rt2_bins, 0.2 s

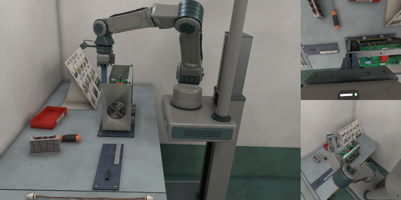R 453 109 262, 1 0 -100, 0 -100 0, 8. Base. Camera 320 1250 639, -6 -92 -38, -100 4 6

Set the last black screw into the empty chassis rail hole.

0 128 128 128 128 128 128 238 128 128 128
